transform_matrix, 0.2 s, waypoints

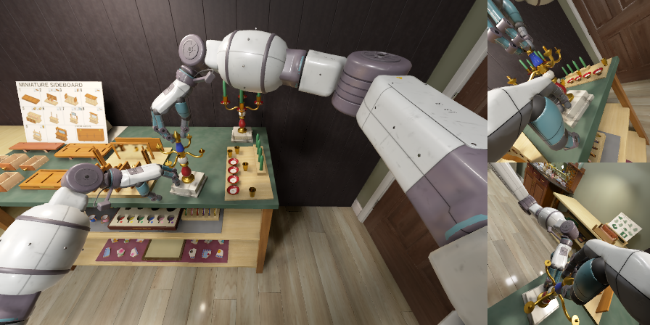R 796 -46 248, 0 0 -100, -4 100 0, 17, tips 21 38 153, 34 75 155, 9 76 154. L 770 41 43, 13 -34 -93, -30 88 -36, 61, tips 22 -17 153, 30 -99 155, 6 -99 154. Base. Head -24 40. Camera 217 -34 564, 70 -32 -64, -41 -91 0
right matrix: -0.999 -0.037 -0.002 0.796 -0.037 0.999 0.003 -0.046 0.002 0.003 -1.000 0.248; gripper: 0.017; thumb: 0.021 0.038 0.153; index: 0.034 0.075 0.155; middle: 0.009 0.076 0.154
left matrix: -0.947 -0.296 0.129 0.770 -0.322 0.884 -0.338 0.041 -0.014 -0.362 -0.932 0.043; gripper: 0.061; thumb: 0.022 -0.017 0.153; index: 0.030 -0.099 0.155; middle: 0.006 -0.099 0.154
base: 0.000 0.000 0.000
head: -0.422 0.690

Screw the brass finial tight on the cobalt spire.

right matrix: -0.971 0.240 -0.001 0.797 0.240 0.971 0.004 -0.047 0.002 0.003 -1.000 0.246; gripper: 0.000; thumb: 0.023 0.059 0.146; index: 0.032 0.065 0.151; middle: 0.008 0.067 0.150
left matrix: -0.947 -0.304 0.100 0.769 -0.320 0.897 -0.305 0.041 0.003 -0.320 -0.947 0.026; gripper: 0.058; middle: 0.006 -0.091 0.155
